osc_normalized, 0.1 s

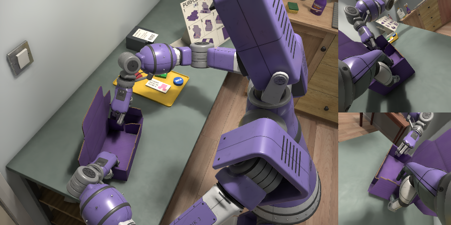R 499 -77 89, 2 -14 -99, -2 99 -14, 30, tips 15 16 107, 16 78 108, 6 44 74, -10 40 65. L 455 140 43, 3 -21 -98, -3 98 -21, 3, tips 18 -38 123, 24 -57 125, 7 -56 123, -10 -44 55. Base. Camera 154 612 994, 16 -64 -75, -94 -33 8

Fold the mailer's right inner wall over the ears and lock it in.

[0.000, 0.000, 0.000, 0.000, 0.000, 0.000, 0.69, 0.000, 0.000, 0.000, 0.000, 0.000, 0.000, 0.000, 0.000, 0.000, 0.000, 0.000, 0.000, 0.000, 0.000, 0.000, 0.000, 0.000, 0.000, 1.00, 0.000, 0.000, 0.000, 0.000, 0.000, 0.000, 0.000, 0.000, 0.000, 0.000, 0.000, 0.000, 0.000, 0.000, 0.000]
